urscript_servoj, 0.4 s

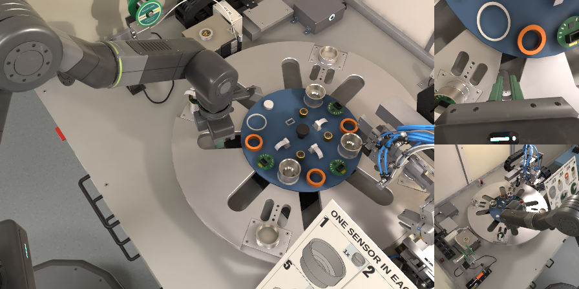R joints -19 55 68 -1 57 22, 648 135 1, 0 -1 -100, -3 -100 1, 15. Torso joints 493. Base. Camera 479 -371 877, 16 48 -86, 93 -36 -3
servoj([-0.3376, 0.9540, 1.1905, -0.0117, 0.9953, 0.3787])
rq_move(220)
set_torso([0.493])
set_base([0.000, 0.000, 0.0000])

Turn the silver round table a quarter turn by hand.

servoj([-0.4064, 1.0507, 0.9777, 0.0003, 1.1074, 0.6223])
rq_move(218)
set_base([0.000, 0.000, 0.0001])
